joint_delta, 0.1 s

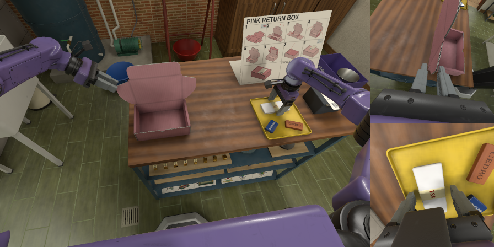R joints 77 57 83 58 -62 -85 114, 564 -500 846, 0 0 -100, -100 -1 0, 80. L joints 106 26 38 50 25 -86 110, 641 188 1000, -5 -71 -71, -99 -2 10, 24. Torso joints 787. Base. Head -9 57. Camera 120 -11 1489, 53 -8 -84, -15 -99 0

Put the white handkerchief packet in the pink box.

R495496497495497512494500 L501501500501500500500500 B500500500
